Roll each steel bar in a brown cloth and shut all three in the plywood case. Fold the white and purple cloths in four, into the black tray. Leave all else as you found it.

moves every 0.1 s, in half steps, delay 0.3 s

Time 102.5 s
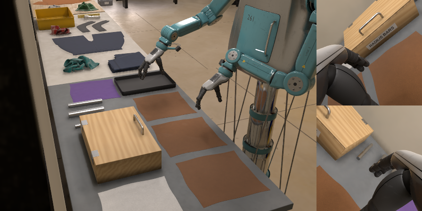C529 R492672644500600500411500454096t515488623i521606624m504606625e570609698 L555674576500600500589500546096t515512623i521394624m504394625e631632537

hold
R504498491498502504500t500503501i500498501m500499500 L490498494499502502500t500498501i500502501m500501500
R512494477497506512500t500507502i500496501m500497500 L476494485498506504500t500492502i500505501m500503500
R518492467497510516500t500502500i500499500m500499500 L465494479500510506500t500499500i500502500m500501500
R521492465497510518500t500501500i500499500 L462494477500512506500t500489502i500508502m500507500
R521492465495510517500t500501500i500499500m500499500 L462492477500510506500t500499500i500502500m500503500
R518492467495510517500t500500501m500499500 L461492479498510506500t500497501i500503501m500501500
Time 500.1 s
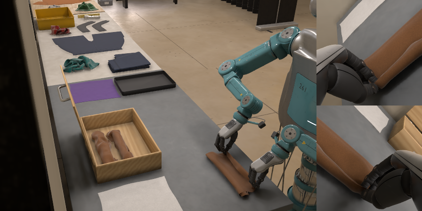C529 R570712539499600500406499466000t513544622i522555624m504556624e585658620 L590712488498600499593502537000t515456622i521444625m504448623e660668440

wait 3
R500502500t503510496i499491497 L500502500t502490496
R502502501t503502499i499497499m500499499e496494500 Lt501498499i500504498m500497500
R504502502t502492501i499503500m500503500 Lt500508502i500498500m500493502
R504500502t502490502i500504501m500503501 L502502501t500510502i500497500
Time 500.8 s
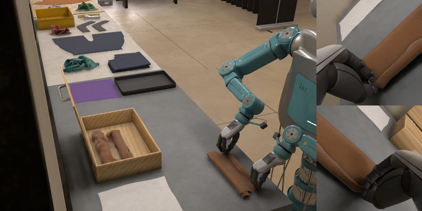C529 R572713539499600500406499466000t513544622i522555624m504556624e586659621 L592713489498600499593502538000t515456622i521444625m504448623e661668440

R506502502t501487502i500508501m500506501 L504502502t501513502i500493501m500492502
R506502502t500493502i500505501m500504501 L506500502t500507501i500496501m500497501
R507502503t500494500i500505500m500504500 L507500503t500506500i500495500m500495500
R509500504t500498500i500502500 L509502504t500502500i500498500m500498500
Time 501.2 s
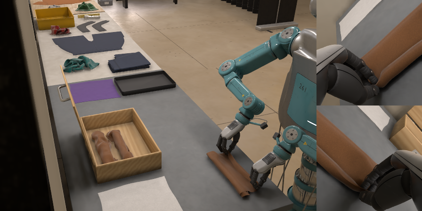C529 R573713540499600500406499466005t515538623i521557625m504558625e586658621 L592713489498600499593502537004t515461623i521443625m504443625e661668440

R509500504t500496500i500504500m500504500 L510502502t500504500i500496500m500495500
R512500503t500498500i500502500m500502500 L512500503t500502500m500497500
R514500504t500497500i500503500m500503500 L513500505t500503500i500497500m500497500
R516500504 L515500506i500498500m500498500
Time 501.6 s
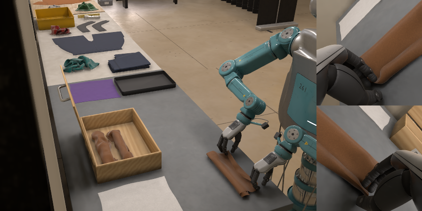C529 R574713540499600500406499466019t515530624i521564625m504564625e587659622 L594713490498600500593502537018t515470624i521437625m504437625e662668440

R517500507m500502500 L519500506t500502500i500498500m500498500
R520500509t500498500i500501500m500502500 L521500507t500502500m500498500
R518500508i500501500m500501500 L518498508
R517498505t500498500i500502500m500502500 L515498506t500503500i500498500m500498500
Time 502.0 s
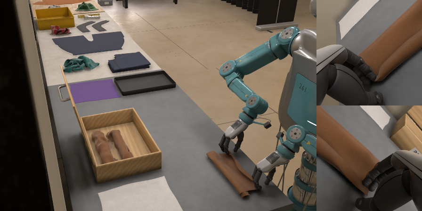C529 R577713541499600500406499466025t515527624i521567626m504567625e587660622 L596713490498600500593502537024t515473624i521433625m504434625e663669440

R514494504i500502500 L514496504
R511492505t501498500i500502500m500502500 L512492503t500503500i500497500m500498500
R509486504t501497500i500502500m500502500 L509486504m500498500
R507484503 L507482503
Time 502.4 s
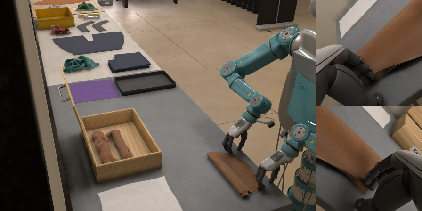C529 R581713543499600499406499466028t515525624i521568626m504568625e589661623 L600713492498600499593502537028t515474624i521432625m504431625e665669440

R504488502t500499500 L504488502
hold
hold
hold
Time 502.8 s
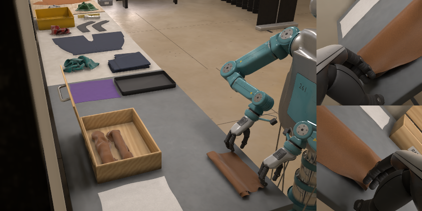C529 R583710543499600499406499466034t515522624i521571626m504571625e589660624 L602710492498600500593502537033t515477624i521429625m504429625e666669440

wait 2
R498486499498498499500t500498500i500502500m500502500 L498486499502502501500t500502500i500498500m500498500
R498474499496498498500i500503500m500503500 L497474501504502500500t500503500i500497500m500497500
R496470498496498498500t500496500i500503500m500503500e488484504 L496470500504502500500t500504500i500497500m500497500
R497472497497498497500t500498500 L494474500504502500500m500498500
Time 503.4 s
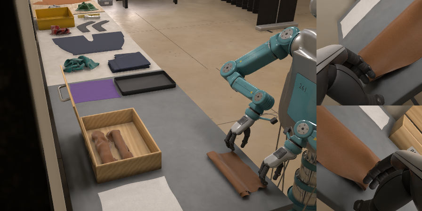C529 R583710543499600500406499466034t515522624i521571626m504571625e589660623 L602710492498600500593502537033t515477624i521429625m504429625e666669440

R495480496497498497500t500496500i500503500m500503500 L490480498504502500500t501504500i500497500m500497500
R493486495494498498500t500498500m500502500 L490486498504502500500t501502500
R489494491494498498500t500497500i500503500m500503500 L485492500506502502500t500503500i500497500m500497500e493490491
R484498487494496498500 L476498501507504503500
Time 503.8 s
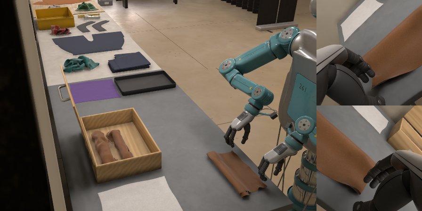C529 R583704543501600497406500465040t515519624i521574626m504574625e586657625 L601704493498600503593501536041t515481624i522426625m504425625e664668438

R474500478494496498500t500498500i500502500m500502500 L465502501507504503500t500502500i500498500m500498500
R467502471492496499500t500498500i500502500m500502500 L457502499506504502500t500502500i500498500m500498500
R462502467492496499500t500498500 L449500502506504502500
R457502463492494499500t500498500i500502500m500502500 L443500502507504503500t500502500i500498500m500498500
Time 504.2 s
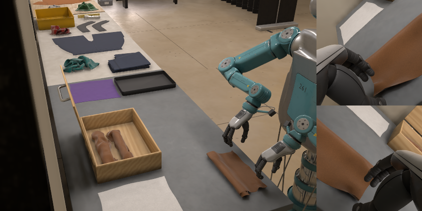C529 R580702541503600493407500463046t515517624i521577626m504577625e586656625 L598702493497600507594500534046t515484624i522423625m504422626e663666437

R455502462493494497500t500498500e486490481 L443502502507504505500
R457502463492496499500t500498500i500502500m500502500e487490479 L444502500507504505500t500502500i500498500m500498500
R460502466494496500500t500498500 L449502502507506503500
R467502471492496499500t500498500i500502500m500502500 L454502502507506503500t500502500i500498500m500498500
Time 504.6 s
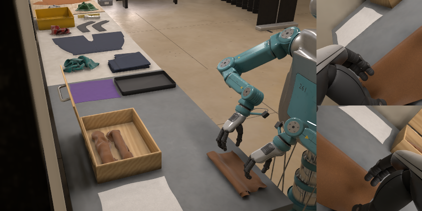C529 R573703534504599488408499460050t515515624i521579626m504579625e584656623 L587703493496599512595500531050t515486624i522421625m504420626e659665439

R473502478492496499500 L465504501507504505500
R481504483494496500500 L476504501507504505500
R490502492 L489502500
R497500497498498499500
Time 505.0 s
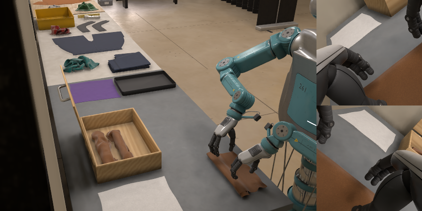C529 R563703525507598483410498457055t515512624i521582626m504582625e582654618 L575703494494598517596501527054t515488624i522418625m504418625e654665440

hold
L500500500
hold
R500502500 L498502499
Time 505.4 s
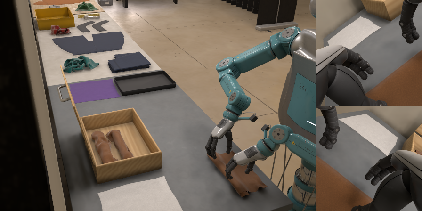C529 R562704524507598481411498455055t515512624i521582626m504582625e582654618 L573704494493598520597502526055t515488624i522418625m504418625e654664440

R499506497 L497506501
R497510497 L495510502
R497514497 L495514502
R499518497 L496518500
R498520499 L498522499
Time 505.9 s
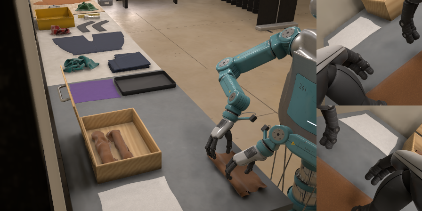C529 R561704523507598481411498455056t515512624i521582626m504582625e582654618 L572704494492598520597502526056t515488624i522418625m504418625e654665441

R496524498 L497524501e501502503
R499526497 L497526501
R499528497 L498526499
R500528500 L500528500
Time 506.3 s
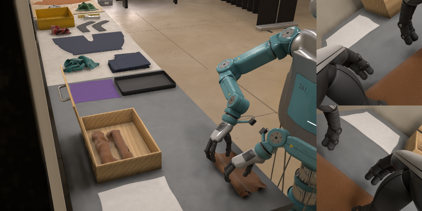C529 R561708523508598481411498455056t515512624i521582626m504582625e583656617 L572708494493598520597502526056t515488624i522418625m504418625e654666442

R500522500 L499522502
R500512500 L500512500
hold
hold
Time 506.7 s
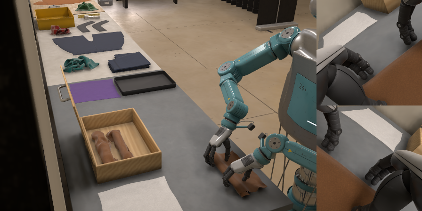C529 R561714523508598481411498455056t515512624i521582626m504582625e584658616 L571714494493598520597502526055t515488624i522418625m504418625e655667443

hold
Rt500506500i500495500m500495500 Lt500494500i499505500m500505500
hold
Ri500495500 Li500505500
Rt500504500i500494500m500496500 Lt500496500i500505500m500505500
